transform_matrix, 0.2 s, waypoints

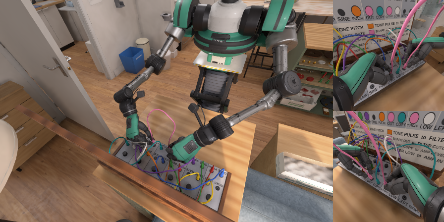R 631 -107 91, -16 59 -79, 98 22 -4, 0, tips 13 37 125, 17 56 127, 7 45 63, -10 43 56, -22 42 51. L 629 -20 97, -15 -62 -77, -97 23 0, 0, tips 15 -36 125, 16 -55 126, 6 -44 74, -10 -40 66, -21 -40 59. Base. Camera 877 145 635, -57 -37 -73, -46 88 -8
right matrix: -0.148 0.976 -0.163 0.631 0.778 0.216 0.590 -0.107 0.611 -0.039 -0.791 0.091; gripper: 0.000; thumb: 0.013 0.037 0.125; index: 0.017 0.056 0.127; middle: 0.007 0.045 0.063; ring: -0.010 0.043 0.056; little: -0.022 0.042 0.051
left matrix: -0.176 -0.973 -0.152 0.629 -0.745 0.232 -0.625 -0.020 0.643 0.003 -0.766 0.097; gripper: 0.000; thumb: 0.015 -0.036 0.125; index: 0.016 -0.055 0.126; middle: 0.006 -0.044 0.074; ring: -0.010 -0.040 0.066; little: -0.021 -0.040 0.059
base: 0.000 0.000 0.000

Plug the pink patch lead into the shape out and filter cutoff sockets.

right matrix: -0.146 0.976 -0.163 0.631 0.777 0.216 0.591 -0.107 0.612 -0.041 -0.790 0.089; thumb: 0.016 0.054 0.119; index: 0.019 0.039 0.121; ring: -0.010 0.043 0.057; little: -0.021 0.042 0.051
left matrix: -0.176 -0.973 -0.152 0.629 -0.746 0.232 -0.624 -0.021 0.642 0.004 -0.766 0.091; thumb: 0.016 -0.041 0.123; index: 0.017 -0.049 0.124; middle: 0.006 -0.044 0.073; ring: -0.010 -0.041 0.065; little: -0.022 -0.040 0.059
